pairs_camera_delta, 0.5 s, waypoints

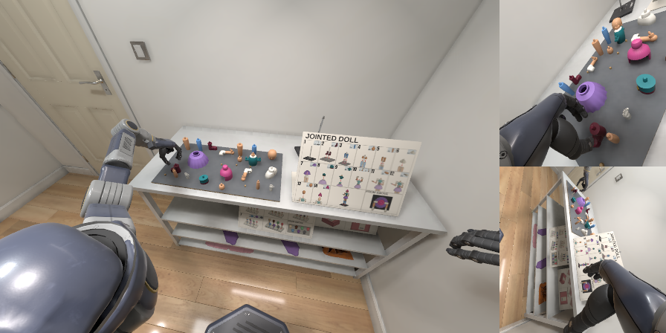R 456 201 306, 27 55 79, -62 -53 57, 96, tips 15 -12 123, 21 106 124, 4 106 125, -13 107 122, -28 104 102. L -372 -32 810, 1 74 67, -60 54 -59, 36, tips 15 -21 124, 24 -72 125, 7 -73 125, -10 -40 66, -21 -39 59. Base. Camera 609, 0 -74 -68

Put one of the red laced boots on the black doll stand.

R: position x=+1 y=+0 z=+0 rotation rx=-0.2 ry=+0.3 rz=+0.7 | L: position x=+6 y=+6 z=+0 rotation rx=+0.3 ry=+1.0 rz=+1.3 grip=+1 thumb thumb_x=+0 thumb_y=+1 thumb_z=+0 index index_x=+0 index_y=+0 index_z=+1 middle middle_x=-1 middle_y=+0 middle_z=+0 ring ring_x=+0 ring_y=+0 ring_z=+1 little little_x=+1 little_y=+1 little_z=+1
